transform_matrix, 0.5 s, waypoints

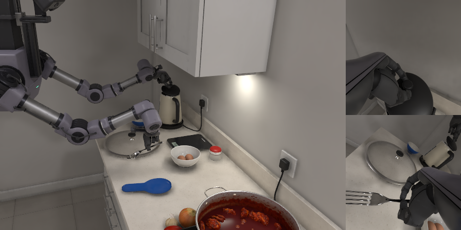R 605 -113 106, 0 0 -100, 0 100 0, 0, tips 15 37 108, 21 52 109, 5 44 68, -12 41 61, -27 39 55. L 755 405 260, 56 -7 -83, -34 -93 -15, 6, tips 15 -32 124, 22 -61 125, 5 -44 67, -11 -40 59, -27 -38 54. Base. Camera 565 -1403 830, 11 91 -39, 99 -11 3
right matrix: -1.000 -0.001 0.004 0.605 -0.001 1.000 -0.002 -0.113 -0.004 -0.002 -1.000 0.106; gripper: 0.000; thumb: 0.015 0.037 0.108; index: 0.021 0.052 0.109; middle: 0.005 0.044 0.068; ring: -0.012 0.041 0.061; little: -0.027 0.039 0.055
left matrix: 0.755 -0.339 0.561 0.755 -0.366 -0.928 -0.068 0.405 0.544 -0.154 -0.825 0.260; gripper: 0.006; thumb: 0.015 -0.032 0.124; index: 0.022 -0.061 0.125; middle: 0.005 -0.044 0.067; ring: -0.011 -0.040 0.059; little: -0.027 -0.038 0.054
base: 0.000 0.000 0.000

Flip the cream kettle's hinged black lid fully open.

right matrix: -1.000 -0.003 0.001 0.605 -0.003 1.000 0.007 -0.112 -0.001 0.007 -1.000 0.106; thumb: 0.016 0.042 0.105; index: 0.021 0.049 0.109; middle: 0.005 0.044 0.067; ring: -0.012 0.041 0.060; little: -0.027 0.039 0.054
left matrix: 0.796 -0.366 0.482 0.763 -0.515 -0.828 0.222 0.389 0.318 -0.425 -0.847 0.280; gripper: 0.000; thumb: 0.016 -0.048 0.119; index: 0.021 -0.047 0.120; middle: 0.005 -0.045 0.063; ring: -0.012 -0.042 0.056; little: -0.027 -0.039 0.052
